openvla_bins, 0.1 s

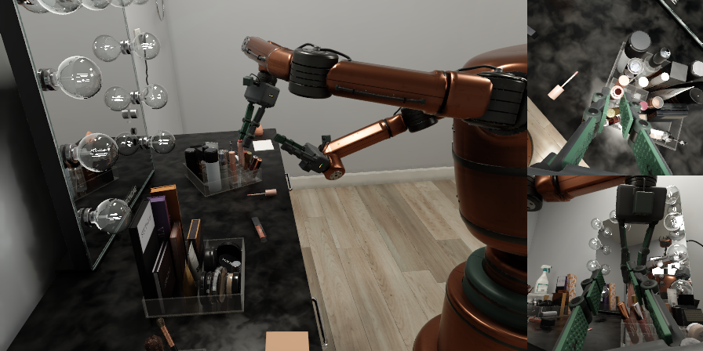R 65 -103 1288, -70 -28 -65, -42 -58 70, 40. L -59 -111 1247, -35 93 11, -59 -31 75, 18. Camera 564, -5 -91 -42

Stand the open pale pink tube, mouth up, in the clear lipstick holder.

128 128 128 128 128 128 73 128 129 129 128 128 128 17
